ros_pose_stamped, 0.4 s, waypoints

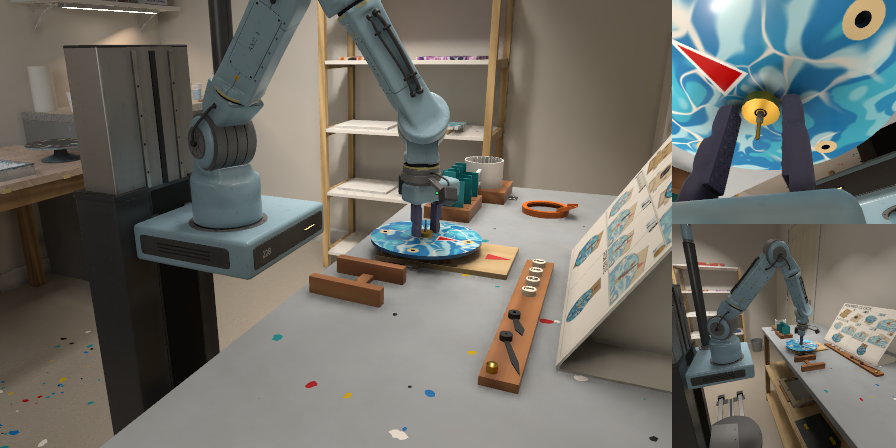R 485 -6 49, 0 0 -100, -52 -86 0, 33. Base. Camera 766 -926 364, -42 86 -30, 90 43 -1
pose: {position: {x: 0.4854, y: -0.0059, z: 0.0490}, orientation: {x: 0.963, y: -0.268, z: -0.001, w: 0.000}}
gripper: {position: 0.0331}
base: {forward: 0.0000, left: 0.0000, turn_left: 0.000}

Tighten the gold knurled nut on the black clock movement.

pose: {position: {x: 0.4944, y: -0.0068, z: 0.0481}, orientation: {x: 0.999, y: 0.036, z: -0.004, w: -0.001}}
